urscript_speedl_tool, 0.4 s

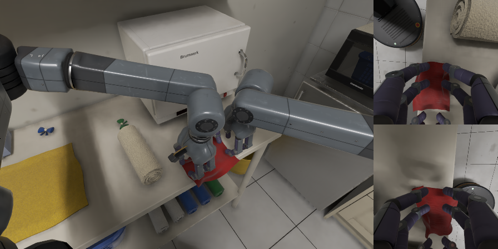R 150 554 427, -8 99 12, 53 14 -84, 31, tips 22 -25 176, 22 25 176, -22 25 176, -22 -24 176. L 16 553 340, -9 99 12, -60 -15 79, 28, tips 22 24 176, 22 -23 176, -22 -23 175, -22 23 175. Head 14 47. Camera 611, 0 73 68, 100 0 0

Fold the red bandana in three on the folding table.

speedl(in_tool([0.000, 0.000, -0.001, 0.01, 0.00, 0.00]), a=5) # right
rq_move(204) # right
set_thumb([0.000, 0.000, 0.000]) # right
set_index([0.000, -0.002, -0.003]) # right
set_middle([0.000, 0.000, 0.000]) # right
set_ring([0.000, 0.000, 0.000]) # right
speedl(in_tool([0.000, 0.001, 0.000, 0.00, 0.00, 0.00]), a=5) # left
rq_move(205) # left
set_thumb([0.000, 0.000, 0.000]) # left
set_index([0.000, 0.000, 0.000]) # left
set_middle([0.000, 0.000, 0.000]) # left
set_ring([0.000, 0.000, 0.000]) # left
set_head([0.00, 0.00])
